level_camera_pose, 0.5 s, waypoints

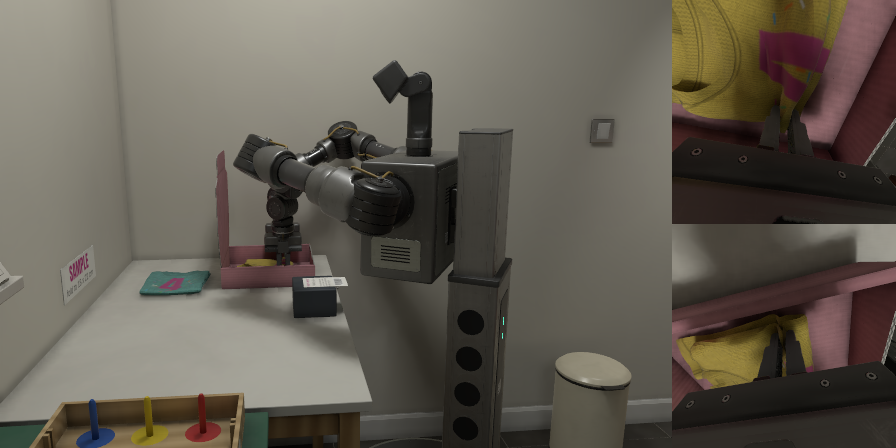R -176 504 1797, 1 100 -7, 100 0 10, 7. L -162 505 1659, -1 100 8, 100 0 10, 11. Base. Camera 534, 0 21 98, 100 0 0
R456626699501600493600500510007 L459626665499600508600500510011 B500500500

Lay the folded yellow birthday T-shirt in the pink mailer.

R459627700501600493600500510035 L462627665499600507600500510039
